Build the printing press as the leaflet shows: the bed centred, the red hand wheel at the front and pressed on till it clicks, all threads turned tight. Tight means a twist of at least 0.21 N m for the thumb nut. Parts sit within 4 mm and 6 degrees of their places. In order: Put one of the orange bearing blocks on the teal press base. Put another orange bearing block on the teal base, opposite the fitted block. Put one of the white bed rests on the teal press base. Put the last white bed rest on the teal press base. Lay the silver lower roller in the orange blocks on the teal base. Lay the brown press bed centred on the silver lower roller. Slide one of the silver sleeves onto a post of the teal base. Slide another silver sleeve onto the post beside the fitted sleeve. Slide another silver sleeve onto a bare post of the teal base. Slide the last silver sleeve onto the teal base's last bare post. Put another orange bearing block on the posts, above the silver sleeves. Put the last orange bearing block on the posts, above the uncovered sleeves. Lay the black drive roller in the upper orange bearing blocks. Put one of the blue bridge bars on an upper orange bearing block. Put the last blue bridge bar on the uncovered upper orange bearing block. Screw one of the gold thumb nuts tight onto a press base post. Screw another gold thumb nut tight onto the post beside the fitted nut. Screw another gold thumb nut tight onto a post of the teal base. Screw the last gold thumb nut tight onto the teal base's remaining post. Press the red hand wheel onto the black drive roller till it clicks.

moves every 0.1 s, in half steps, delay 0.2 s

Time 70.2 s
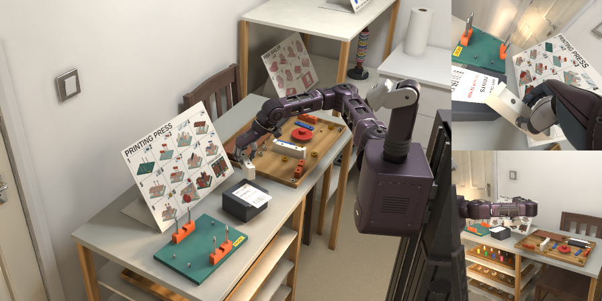C533 R516751620500600500404501472019t512523604i520554605m505555605r491536547l482535543e605704649

hold
hold
hold
Ri499491497m499493497
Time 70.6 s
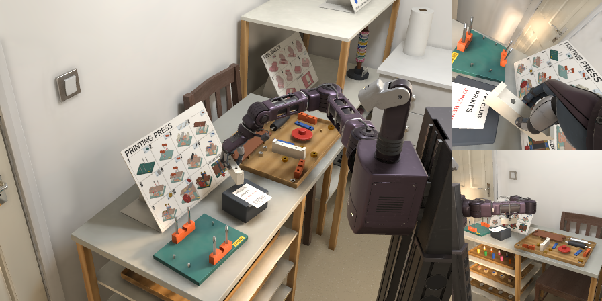C533 R509751615500600500406501467019t512523604i520554605m505555605r491536547l482535543e592704649

hold
hold
hold
R495494484
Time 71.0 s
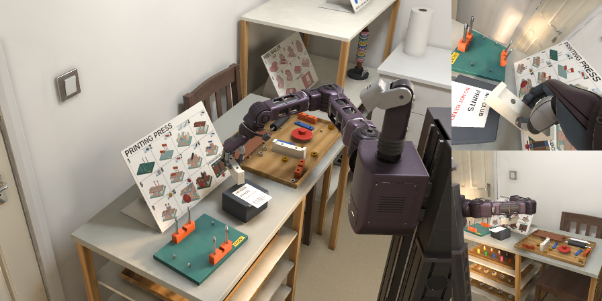C533 R509751615500600500406500467019t512523604i520554605m505554605r491536547l482535543e592704649

R486490466500496500500
R471486438500492500500
R460484414500486500500t502518494
R454482399500482500500
R449482392500480500500
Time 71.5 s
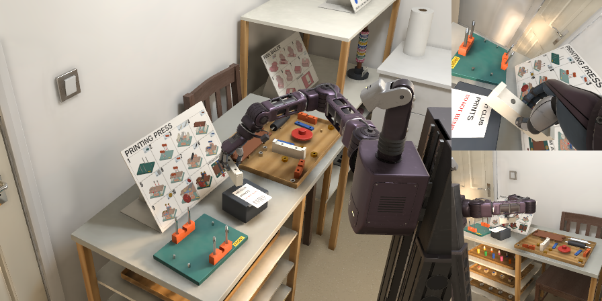C533 R506750610500600500406500465019t512523604i520554605m505554605r491536547l482535543e588704648

R448484391500478500500e409488460
R448484391501478502500e408482451
R449484392499478503500t502519494i499490497m500492497
R449484392498478501500
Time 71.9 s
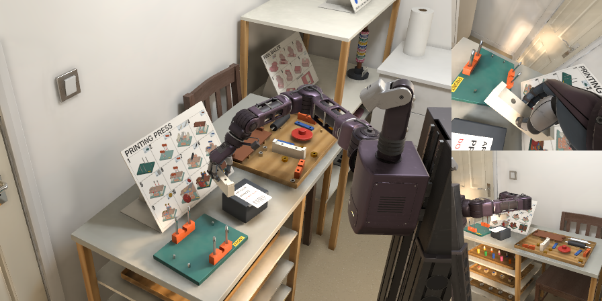C533 R497747590501600500411501453019t512523604i520554605m505555605r491536547l482535543e571702642

R450482394498478501500
R451484391501478502500
R451484391501478502500
R451486391500478500500
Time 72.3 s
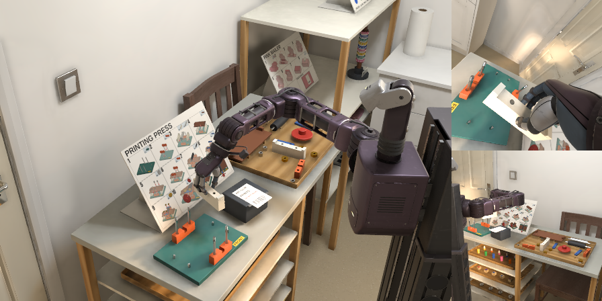C533 R487744570501600500419500441019t512523604i521554605m505555605r491536547l482535543e554700630

R449492392498478501500e433498408
R450502394499478503500e440506403
R454524399499478503500t502518495e450516404
R459548408501480502500
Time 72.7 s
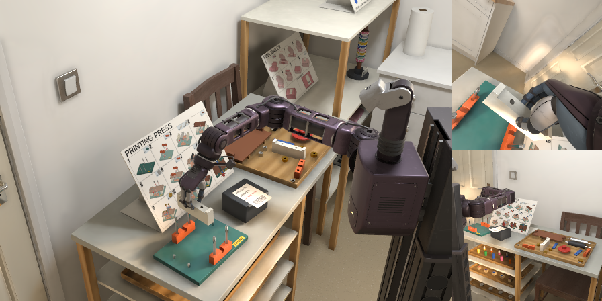C533 R476742547501600500430501428019t512523604i521554605m505555605r491536547l482535543e538699609

R471574435501488502500
R485590465499494503500
R495592489t502516495i498491497m500493497
R499578498
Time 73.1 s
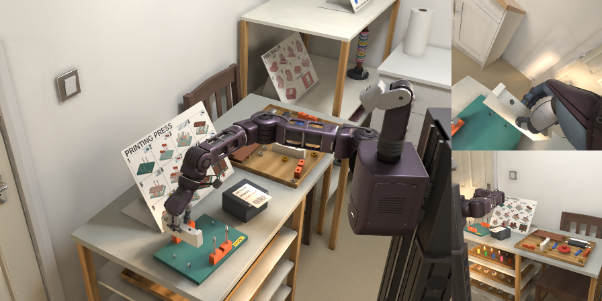C533 R469752531500600500439501421019t512523604i521554605m505555605r491536547l482535543e532707594

R502554499500500500500t501515496i498492498
R503532498i499492498m500494498
R503514498t502516495i499491498m500493498
hold
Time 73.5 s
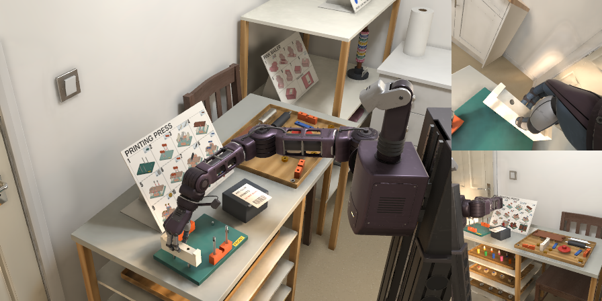C533 R469766530500600500439500420019t512523604i520554605m505555605r491536547l482535543e532714593

Rt502515496i499492498
Rt501513496m499494497
Rt501512497i499493498m499494498
Rt501511497i499494498m499495498
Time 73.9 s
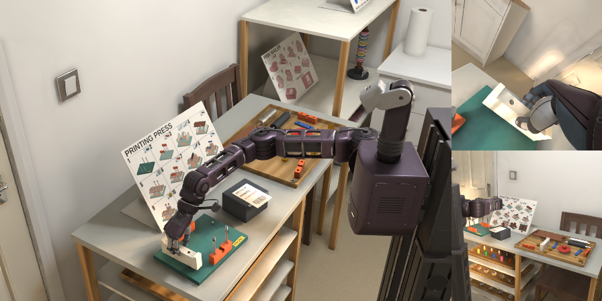C533 R469768530500600500439500420019t512523604i521554606m506555605r491536547l482535543e532715593

hold
hold
Rt502512497i498493498
Rt502514496i498492498m500494498
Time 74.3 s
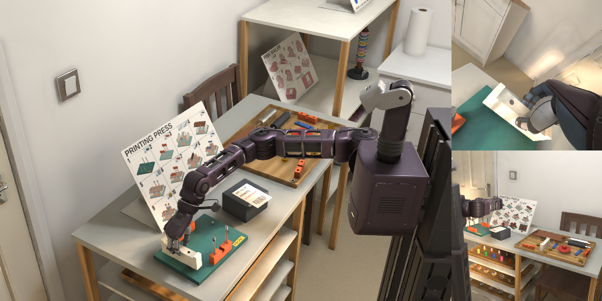C533 R469768530500600500439500420020t512522604i521554606m505555605r491536547l482535543e532715593

Rt502515496
hold
hold
R503498498499502503500t501514496
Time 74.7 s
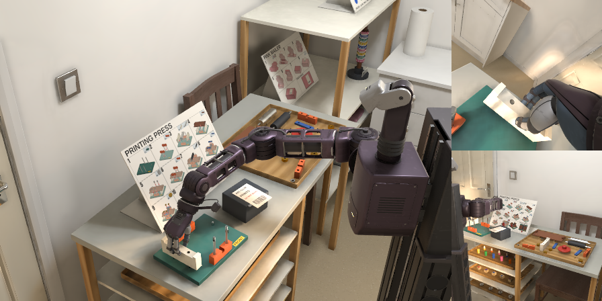C533 R469768530500600500439500420019t513523604i520554606m505555605r491536547l482535543e532715593

hold
R502496499499502506500t501513497
R501498497
R501502497499502503500t501512497
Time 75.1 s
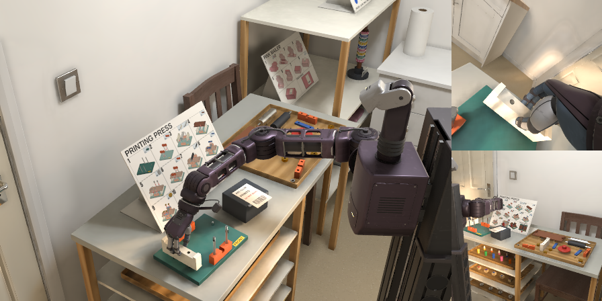C533 R469768530499600499439499421019t513523604i520554606m505555605r491536547l482535543e532715594

R502508499i499493498m500495498
R502512499t501511497i499494498
R502514499t501510497m500496498
R502516499e501502497
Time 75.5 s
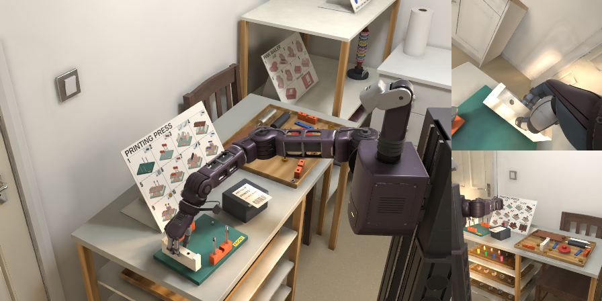C533 R469769530497600499438497422019t513522605i520554606m505555605r491536547l482535543e532716594

R503512498t501512497
R503508498t501516496i499492498m500494498
Rt502519494i499490497m500492497
hold
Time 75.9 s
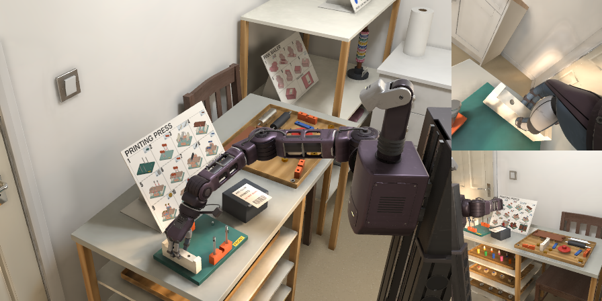C533 R469772530497600499438497422020t512522604i520554606m505555605r491536547l482535543e532716594

hold
Rt502517495
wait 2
Rt501508498i499495499m500496499
Rt500501500i500500501m500499500
Rt500498500i500502500m500502500
Rt500496500i500504500m500504500
Rt500493500i500509499m500507500r500500501l500500501
Rm500507500r500499504l501498502
Rt500497500i500504499m500504500r500499503l500499503
